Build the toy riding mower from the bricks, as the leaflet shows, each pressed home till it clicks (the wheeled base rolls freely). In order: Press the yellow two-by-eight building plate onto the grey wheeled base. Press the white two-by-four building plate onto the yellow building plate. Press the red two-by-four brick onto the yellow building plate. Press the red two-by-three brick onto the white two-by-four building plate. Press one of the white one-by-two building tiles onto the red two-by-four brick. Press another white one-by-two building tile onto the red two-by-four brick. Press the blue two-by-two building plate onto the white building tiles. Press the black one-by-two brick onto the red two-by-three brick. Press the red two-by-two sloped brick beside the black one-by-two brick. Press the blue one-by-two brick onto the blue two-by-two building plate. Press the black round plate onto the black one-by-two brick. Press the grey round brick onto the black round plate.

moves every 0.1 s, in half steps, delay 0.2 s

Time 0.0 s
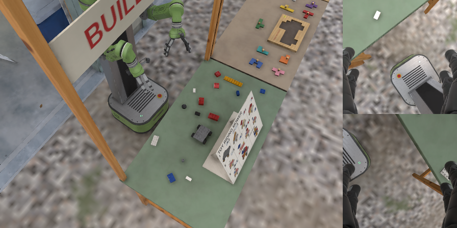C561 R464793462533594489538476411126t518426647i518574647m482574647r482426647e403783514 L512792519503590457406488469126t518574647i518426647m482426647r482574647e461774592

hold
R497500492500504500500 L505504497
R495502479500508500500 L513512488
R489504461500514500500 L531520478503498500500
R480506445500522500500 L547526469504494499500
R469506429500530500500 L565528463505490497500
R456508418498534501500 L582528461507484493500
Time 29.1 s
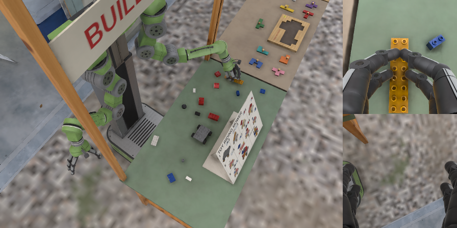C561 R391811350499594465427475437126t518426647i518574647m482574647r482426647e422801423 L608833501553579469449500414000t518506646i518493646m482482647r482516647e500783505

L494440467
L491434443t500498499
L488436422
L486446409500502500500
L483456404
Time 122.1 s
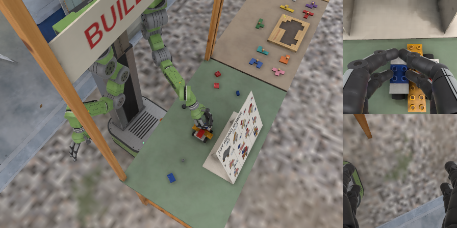C561 R391811367499594465427476437126t518426647i518574647m482574647r482426647e422801440 L555827411554575463443500418000t518504646i518491646m482482646r482517646e488785503

hold
L501498502t500498499
L501496502t500503499i500499499m500502499r500498499
Lt500513501i500490501m500498500r500503500
Lt500519500i500485500m500495500r500506500
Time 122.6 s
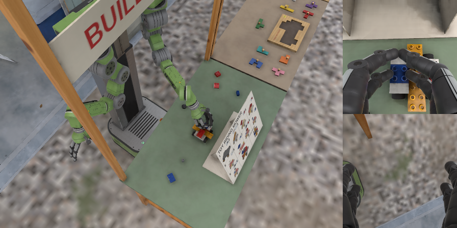C561 R391811367499594465427476437126t518426647i518574647m482574647r482426647e422801440 L555826411554576463443500418000t518504646i518491646m482482646r482517646e488785503

Lt500516501i500486501
L498498501i500492500m500496500
L498496501
L498492501
L500484503
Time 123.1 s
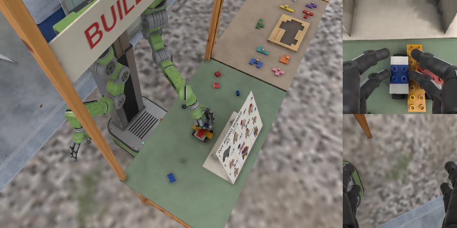C561 R391811367499594465427476437126t518426647i518574647m482574647r482426647e422801440 L555826411554575463443500418031t518523647i518477647m482478646r482522646e488785503

L500478503t500499500i500501500
L500484503
hold
hold
L499490506t500497500i500503500m500502500r500498500
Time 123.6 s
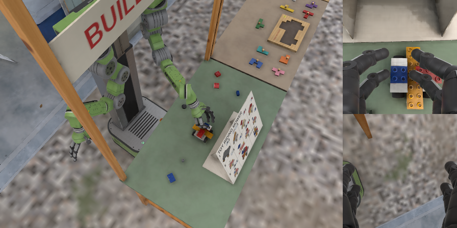C561 R391811367499594465427476437126t518426647i518574647m482574647r482426647e422801440 L555823411554575463443500418031t518523647i518477647m482477646r482523646e488784503

L495482513501498502500t500495500i500505500m500504500r500496500
L488482531502492503500t500495500i500505500m500504500r500496500
L483488549503488505500i500504500m500504500r500496500
L478502565503484508500t500496499i500505499m500505499r500495499
L473518576504482509500t500499500i500501500m500501500r500499500
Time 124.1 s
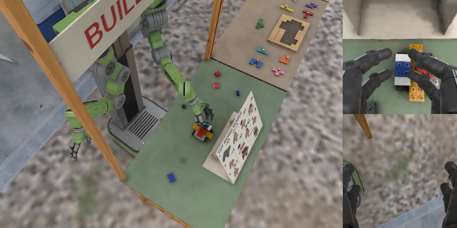C561 R391811367499594465427476437126t518426647i518574647m482574647r482426647e422801440 L553820415554577466446500416021t518518647i518481647m482481646r482519646e487783505

L474534577506482508500m500501500r500499500
L477540571506482508500
L482546557505484507500
L486546539502490506500
L492536523
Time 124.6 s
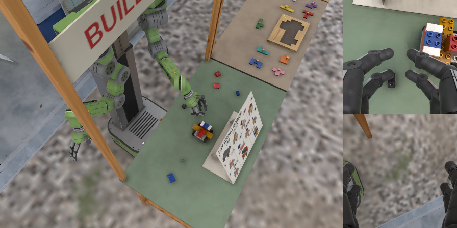C561 R391811367499594465427476437126t518426647i518574647m482574647r482426647e422801440 L547827434553582477459500409017t518517647i518483646m482483646r482517646e481783517

L497524510501498502500
L498514504
hold
hold
hold
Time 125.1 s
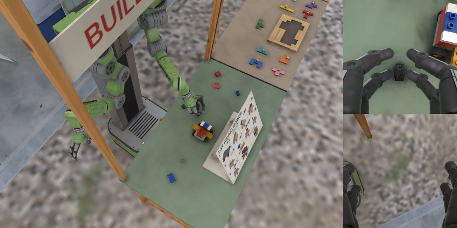C561 R391811367499594465427476437126t518426647i518574647m482574647r482426647e422801440 L545834438552583479463500407018t518517647i518483646m482483646r482517646e479785521

L503508500500498500500t500495500i500505500m500504500r500496500
L506518498
L504514499t500495500i500505500m500504500
Lt500495500i500505500m500504500r500496500
Lt500495500i500505500m500504500r500496500
Lt500495500i500505500m500504500r500496500
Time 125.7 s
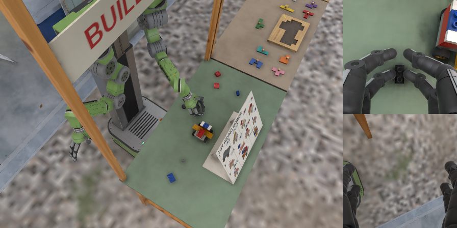C561 R391811367499594465427476437126t518426647i518574647m482574647r482426647e422801440 L546837438552583480463500407008t518511647i518488647m482487646r482513646e480785520

Lt500495500i500505500m500504500r500496500
Li500504500m500504500r500496500
Lm500505500r500495500
L501502502t500497499i500504498m500503499r500497499
L501502502t500495497i500507496m500505497r500495497
L501500502i500507497r500495497
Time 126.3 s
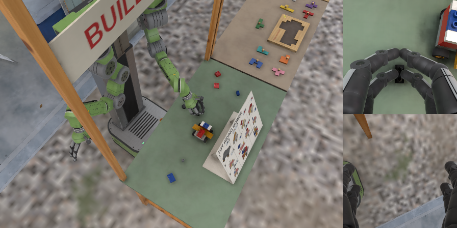C561 R391811367499594465427476437126t518426647i518574647m482574647r482426647e422801440 L546836438552583480463500407000t518506647i518493648m482491647r482509647e480785520

L501496502t500496498
L500492500
L498488501
L498486501
L500480500i500505498
L501476502
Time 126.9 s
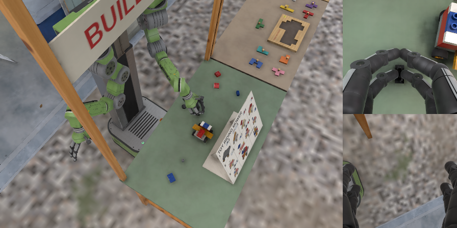C561 R391811367499594465427476437126t518426647i518574647m482574647r482426647e422801440 L546835438552583480463500407000t518506647i518493647m482491646r482509647e480785520

L501480502
L500486503t500497498
hold
L500496500
hold
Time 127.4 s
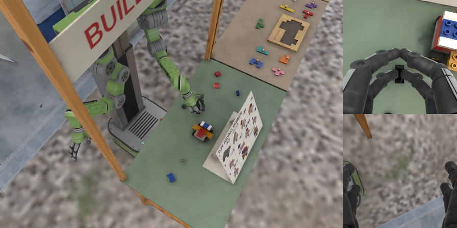C561 R391811367499594465427476437126t518426647i518574647m482574647r482426647e422801440 L546830438552583480463500407000t518506647i518493647m482491646r482509647e480784520

Li500504498
hold
hold
L499488498i500504498
L501474492
L503462476500504500500
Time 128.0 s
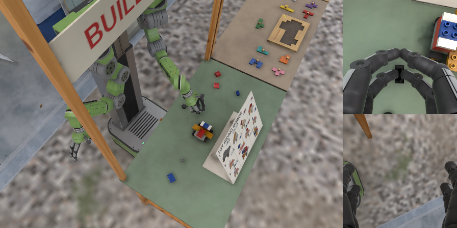C561 R391811367499594465427476437126t518426647i518574647m482574647r482426647e422801440 L546830438552583480463500407000t518506646i518493647m482491646r482509647e480783520

L505456455500508500500
L508454433500514500500
L509460417500516500500t500497498
L510466407500518500500
L510476407500520500500i500504498
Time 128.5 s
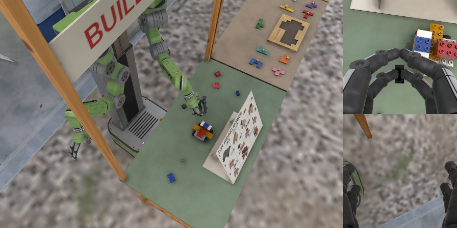C561 R391811367499594465427475437126t518426647i518574647m482574647r482426647e422801440 L547819426550583476457500410000t518506646i518493646m482491646r482509647e484781512

L508492418497518500500t500498499
L505506435497514500500
L504514460
L502516482
L499512496
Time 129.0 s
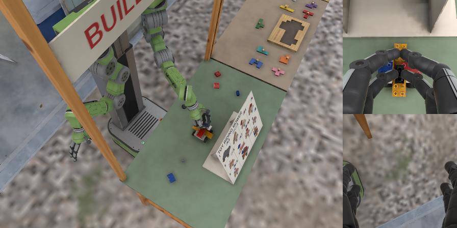C561 R391811367499594465427476437126t518426647i518574647m482574647r482426647e422801440 L549817404546583469444501417000t518506646i518493646m482491646r482509647e491778494

L498506501500502500500
L500500503
hold
Li500503499
hold
hold
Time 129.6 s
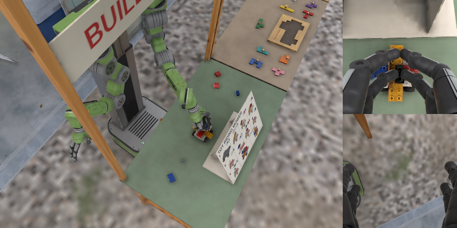C561 R391811367499594465427476437126t518426647i518574647m482574647r482426647e422801440 L550819402546583469443501418000t518506646i518493646m482491646r482509647e491779492

L501502502502500506500
L503504500505498511500
L503504500
L501506502
L500508503
L500506503
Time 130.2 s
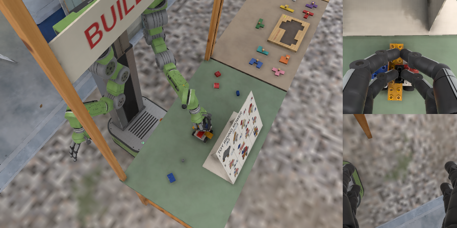C561 R391811367499594465427476437126t518426647i518574647m482574647r482426647e422801440 L550820402542586471444500417000t518506646i518493646m482491646r482509647e493777490

hold
hold
hold
L500508503
L502514503
